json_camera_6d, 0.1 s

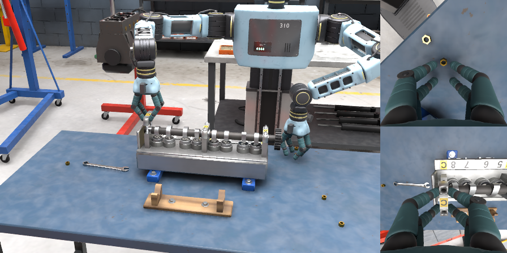R -139 -39 1348, 1 91 41, 98 7 -17, 9, tips 19 -12 130, 19 13 131, -19 13 131, -19 -12 130. L 374 94 1468, 0 91 41, 67 30 -67, 22, tips 19 19 131, 19 -19 131, -19 -19 131, -19 20 131. Base. Camera 1516, -1 -91 -41
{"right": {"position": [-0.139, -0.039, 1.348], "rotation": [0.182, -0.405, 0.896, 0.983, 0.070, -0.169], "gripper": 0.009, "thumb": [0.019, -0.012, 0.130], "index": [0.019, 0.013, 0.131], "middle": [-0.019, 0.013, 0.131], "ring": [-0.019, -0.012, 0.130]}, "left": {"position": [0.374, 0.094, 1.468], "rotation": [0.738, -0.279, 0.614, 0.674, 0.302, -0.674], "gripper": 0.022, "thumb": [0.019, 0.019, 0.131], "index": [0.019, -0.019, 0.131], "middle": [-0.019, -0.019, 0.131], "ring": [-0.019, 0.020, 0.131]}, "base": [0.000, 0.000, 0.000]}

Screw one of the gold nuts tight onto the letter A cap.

{"right": {"position": [-0.139, -0.025, 1.354], "rotation": [0.182, -0.404, 0.896, 0.983, 0.069, -0.169], "gripper": 0.000, "thumb": [0.019, 0.011, 0.117], "index": [0.019, -0.024, 0.105], "middle": [-0.019, -0.022, 0.106], "ring": [-0.019, 0.023, 0.106]}, "left": {"position": [0.374, 0.101, 1.472], "rotation": [0.738, -0.278, 0.615, 0.675, 0.302, -0.673], "gripper": 0.022, "thumb": [0.019, 0.019, 0.132], "index": [0.019, -0.019, 0.131], "middle": [-0.019, -0.019, 0.131], "ring": [-0.019, 0.020, 0.131]}, "base": [0.000, 0.000, 0.000]}
